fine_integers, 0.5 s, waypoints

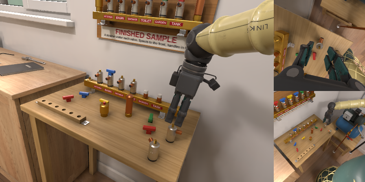R 705 -174 865, -5 11 -99, -92 -40 0, 46. Camera 283 -379 1131, 68 61 -40, 70 -71 9
70534,-17387,86452,-25693,16855,1579,4571

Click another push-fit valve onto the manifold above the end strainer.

70565,-17410,81356,-25740,16810,1571,4571
